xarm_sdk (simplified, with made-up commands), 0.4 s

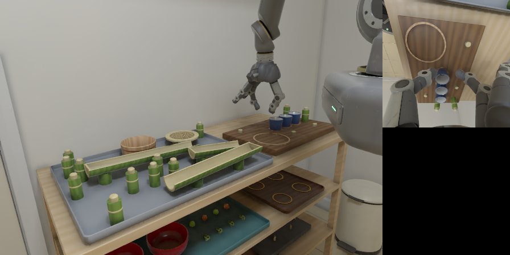R 306 -499 139, -2 -15 -99, 86 -51 6, 44, tips 0 -35 176, 30 121 160, 0 33 178, -30 124 157. Base. Camera 240 514 355, 33 -90 -29, -94 -33 -4
arm.set_servo_cartesian([305.5, -498.9, 138.6, 176.4, 8.1, 58.8])
arm.set_gripper_position(246)
arm.move_thumb(0.0, -34.6, 175.6)
arm.move_index(30.3, 121.2, 160.1)
arm.move_middle(0.0, 32.7, 177.8)
arm.move_ring(-30.3, 124.5, 157.3)
base.move(0.0, 0.0, 0.0)

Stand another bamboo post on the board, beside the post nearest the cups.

arm.set_servo_cartesian([390.0, -463.9, 138.7, 176.4, 6.5, 75.4])
arm.set_gripper_position(247)
arm.move_thumb(0.0, -34.7, 175.6)
arm.move_index(30.3, 125.5, 155.9)
arm.move_middle(0.0, 32.8, 177.7)
arm.move_ring(-30.3, 124.4, 157.4)
